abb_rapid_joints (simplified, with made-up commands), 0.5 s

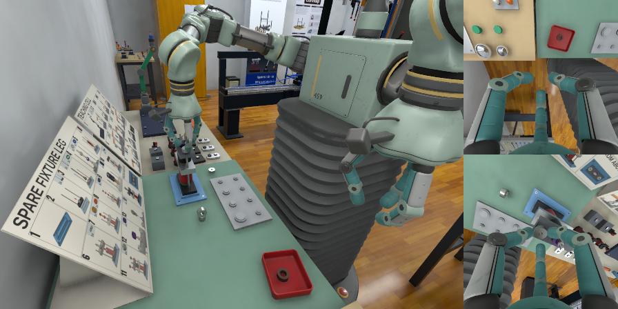R joints 107 18 -110 89 -104 96 -53, 523 -80 202, -1 -8 -100, 0 -100 8, 27, tips 0 -22 147, 18 11 146, -19 10 146. L joints 132 73 -112 127 -111 120 -48, 338 355 290, 0 0 -100, 49 -87 0, 29, tips 0 23 146, 20 -11 146, -20 -11 146. Torso joints 359. Base. Camera 630 490 505, -35 -79 -51, -92 38 4
T_ROB_R: MoveAbsJ [107.2,17.6,-110.3,88.7,-103.5,96.0,-52.7], v10, fine, tool0;
T_ROB_R: g_MoveTo 27.0;
T_ROB_R: Set_thumb [0.0,-22.1,146.6];
T_ROB_R: Set_index [18.4,10.6,146.5];
T_ROB_R: Set_middle [-18.5,10.3,146.5];
T_ROB_L: MoveAbsJ [131.5,72.8,-112.0,127.3,-110.8,120.1,-48.1], v10, fine, tool0;
T_ROB_L: g_MoveTo 29.5;
T_ROB_L: Set_thumb [0.0,22.9,146.4];
T_ROB_L: Set_index [19.6,-11.4,146.1];
T_ROB_L: Set_middle [-19.7,-11.0,146.4];
Set_torso [358.8];
Set_base [0.0,0.0,0.0];

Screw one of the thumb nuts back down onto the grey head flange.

T_ROB_R: MoveAbsJ [108.8,16.6,-114.4,89.0,-99.9,91.3,-122.5], v40, fine, tool0;
T_ROB_R: g_MoveTo 27.4;
T_ROB_R: Set_thumb [0.0,-21.3,146.8];
T_ROB_R: Set_index [18.2,10.7,146.6];
T_ROB_R: Set_middle [-18.2,10.2,146.5];
T_ROB_L: g_MoveTo 29.2;
T_ROB_L: Set_thumb [0.0,22.3,146.4];
T_ROB_L: Set_index [19.7,-11.5,146.0];
T_ROB_L: Set_middle [-19.8,-10.8,146.3];
Set_base [0.0,-0.1,0.0];
